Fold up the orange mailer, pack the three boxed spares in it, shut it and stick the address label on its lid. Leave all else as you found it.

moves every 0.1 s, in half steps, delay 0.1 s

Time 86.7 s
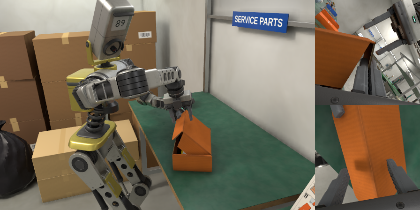C522 R524623510520597511597481485059e482557440 L522630531497484401424436512002e473641637

R506530508 L498498499501500508500
L500500506503500521506
L511504539510498528500
L525510572519496530493
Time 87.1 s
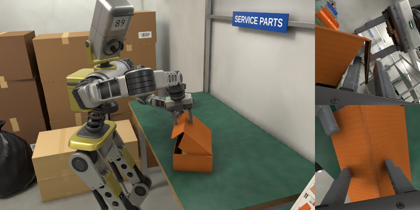C522 R525628514520597511597482485060e486559444 L522630531498485401429430512023e473640638

L546508556532494533500
L566504518546494535500e576418538
L578498496553492533494e593428507
L579498498555492535500e585450482
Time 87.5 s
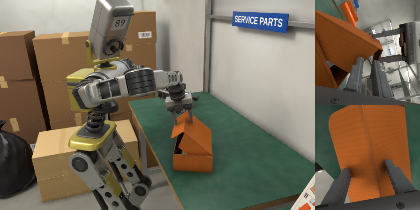C522 R525628514520597511597482485060e486559444 L531631541503508400447415492016e481625649

L579500498556490536500e587466459
L585500497561488540500e598462440
L584502489566488540491
L573510463566490531500
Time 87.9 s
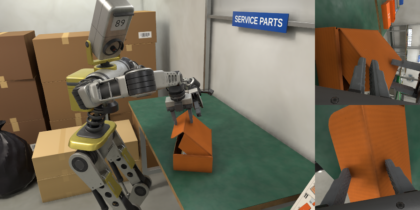C522 R525628514520597511597482485060e486559444 L548631540501549413472416453009e500616641

L555522431564494521500
L532532406559498509500
L514538393551500499500
L508540390546502496500
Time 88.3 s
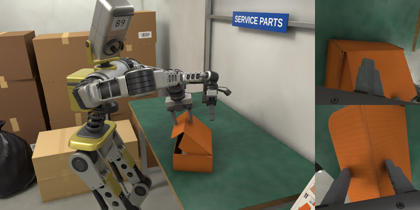C522 R525628514520597511597482485060e486559444 L560635528494582443487443419000e521605615

L507538397541502496500
L503524433525502498500
hold
L500502497
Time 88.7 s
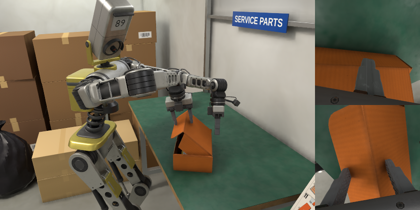C522 R525628514520597511597482485060e486559444 L562642508495595470485469406000e525597585

hold
L497504497
R503504500 L493522499498502499500
R504506501500502497497 L490542499500504500500
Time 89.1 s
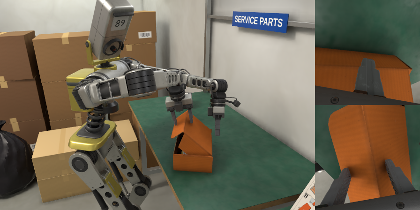C522 R525628514520597511597482485060e486559444 L562643508495595469485469406000e524597585

R504508501500504494500 L487550499
R504510501 L484542500
R508518499 L490524502
R514526499500500500500
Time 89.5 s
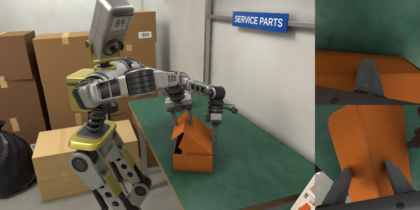C522 R526629514522597510596479484058e486559444 L559651508495595470483469406000e524602586

R517530499500500503500
R517532499
R511532499
R506532500500500494500
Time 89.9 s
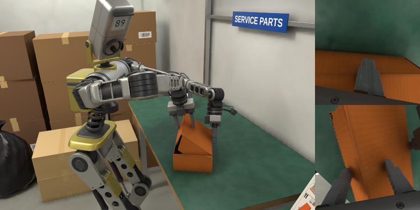C522 R528634514521597510597481484057e488562445 L559653508495595469483469406000e523603586

R497532500498500487500
R493532502497500482500 L498502499499500502500
R490530502497500482500
R490526502498500485500
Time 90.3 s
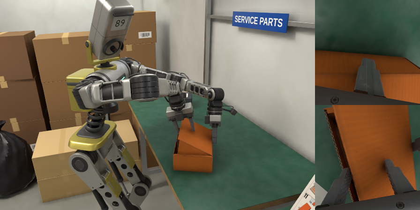C522 R528640514529595509595473484058e489564445 L559652508495595469484469406000e523603587

R493518502499500492500e503500505 L500500500
hold
hold
R497504500
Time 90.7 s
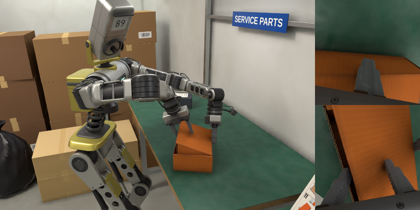C522 R527643514537593508592465484059e489564446 L559653508495595469484468407000e523603587

R494504500500498503523 L502492501
R479508503 L510452506498498499500
R466514505501498508500 L518412516497496497510
R469522505504500520500 L518416553494488495508
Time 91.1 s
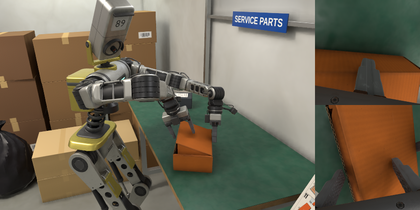C522 R525644514535593508593466485082e489564446 L559649509495595469484468407000e524601587

R478534504506500529500 L512450593490482494507
R489538504505500528500 L509472617487478491500
R493532502503500521500 L506476620485476490505
R497520500 L505476619485476490500
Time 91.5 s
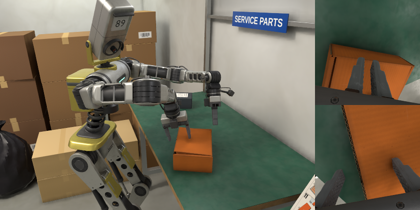C522 R521649515520597511597481484082e490568445 L562636525504592462493462408013e524598607

R497508500 L501480618485476492503
R498486499 L489488618484474491500
R501462493502500504484 L476492615484472488500
R513452464503500505500 L462496613482472487500
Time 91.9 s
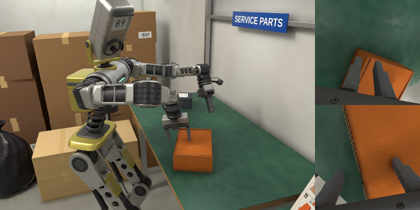C522 R520650515516598511598485484082e490569445 L562631551519587454507452413021e513600635

R525458432503500508480 L452502609482470487500
R535468408505500512500e452498445 L449506607482470487500
R539472401505500512482e454500452 L449504607481470486503
R539476398505500512500 L449504610479468487500
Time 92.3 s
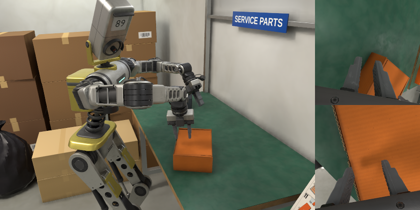C522 R525641503511598514598492483048e482567436 L553631574538577449519439423021e488594660

R535478406505498512500 L448504611481468489500
R522486442 L449502610482470487500
R507496480 L449502610481470486500
R501500498 L450502608481470486500
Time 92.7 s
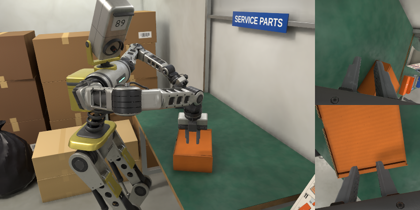C522 R532636484503598518599500484030e476568430 L541632597557565450529427438024e459571669

L453502605482470487503
L453502605482470487500
L452502609481470486503e464454477
L449502612481468486500
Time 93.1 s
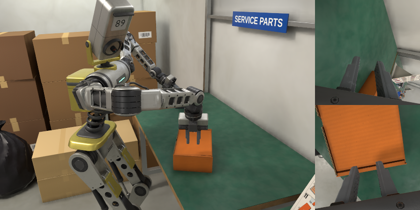C522 R532636484503598517599500484030e476568430 L531633620573553456533417456027e446551663

L446502613481468486500
L446502613481468486500
L446502613481470486500
L448506614481470486500
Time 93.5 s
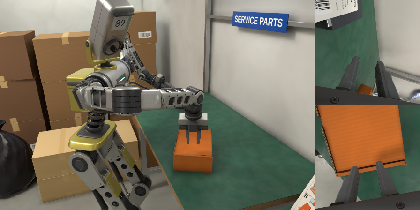C522 R532636484503598517599500484030e476568430 L519633644587539469532408476028e440547660

L451514611481470486500e490532515
L477546581485476490500
L510582540492486493500
L522572514
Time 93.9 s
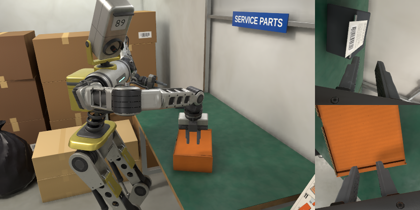C522 R532636484503598517599500484030e476568430 L509638666595527483526404495028e440554663

L513532503500498500500
hold
hold
L524506497
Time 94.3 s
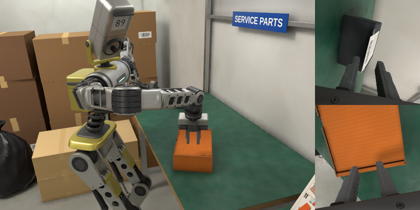C522 R532636484503598517599500484030e476568430 L512647668596525485525403497028e445563667

L544512496502498501496
L548512494
L539506495500500500488
L524500497500500500500
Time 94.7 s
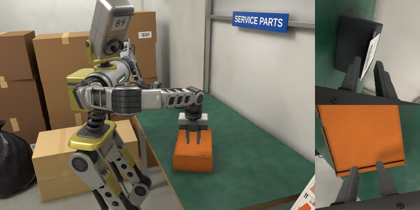C522 R532636484503599517599500484030e476568430 L519649667596526486526403496024e447565668

L508494499500500500488
L500492500
L497496500
hold
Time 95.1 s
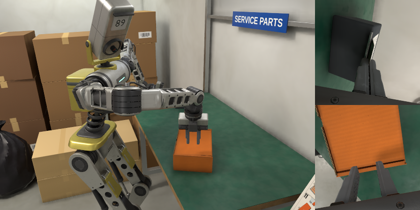C522 R532636484503599517599500484030e476568430 L522648667596526486526403496000e447565668

L496496499
L489478501
L476458503502504501500e465462485
L461434505502516504500
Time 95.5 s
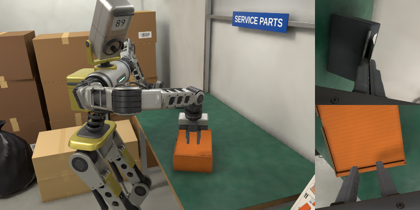C522 R532636484503599517599500484030e476568430 L522646667596526486526403496000e446564667

L453422499500532506500
L462428464500544506500
L481448425500548506500
L503472396500542503500
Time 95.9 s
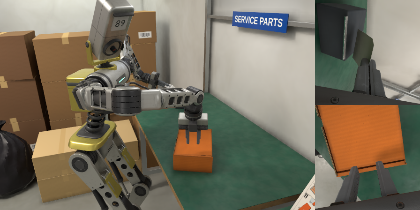C522 R532636484503599517599500484030e476568430 L513631665590530468528404490000e441550661

L518490385500536500500e513492498
L525500381498532499500e510506506
L525502381498532499500e516512509
L525502381498532499500e523516510
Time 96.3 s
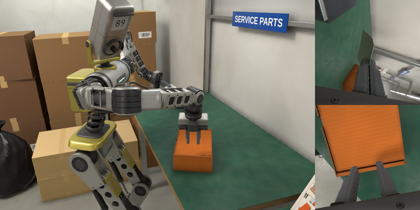C522 R532636484503599517599500484030e476568430 L516628641577531444525405482000e444546660

L525500384498532499500e526520512
L525500384498530499500e532526515
L525500384498530499500e538534517
L523502382497532500500e544544520
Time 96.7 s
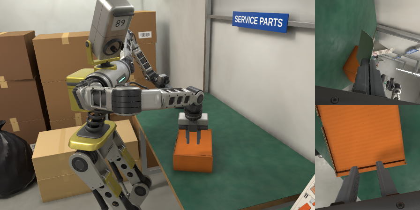C522 R532636484503599517599500484030e476568430 L521628616562529427520404478000e449551663

L522500384499532502500e548552518
L522500387500530500500
L520500392498528499500
L515502422498520499500
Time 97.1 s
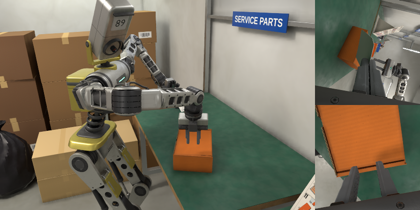C522 R532636484503599517599500484030e476568430 L526628591544529415514404475000e460562667

L510502458500512500500
L505500476500506500500
L504500477500506500500
L504500477500506500500
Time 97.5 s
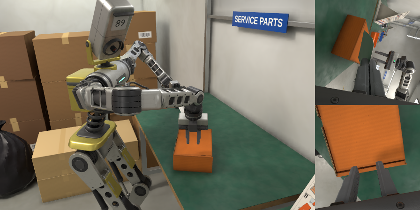C522 R532636484503599517599500484030e476568430 L529628579534528410511404474000e467570668

L504502477500506500500
L504500477500506500500
L505500476500506500500
L505500476500506500500
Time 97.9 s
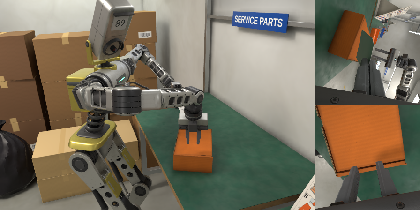C522 R532636484503599517599500484030e476568430 L529628574530528409509404474000e470575668

L505502476499506502500
L505500476500508500500
L505500476500508500500
L505498476500506500500
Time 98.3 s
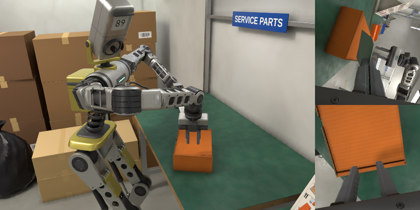C522 R532636484503599517599500484030e476568430 L531629569525528407508404473000e475576666

L504500474500506500500
L505500473498508499500
L505500473498508499500
L504500474500506500500
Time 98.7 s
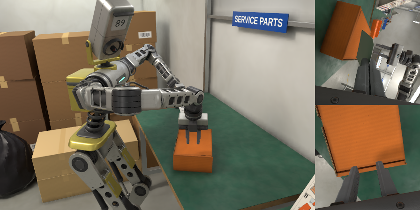C522 R532636484503599517599500484030e476568430 L532628563520528406507404473000e483575663

L504500474500506500500
L511500451500514500500e569474452
L519500415498524499500e609458412
L522502389498530499500e621456383
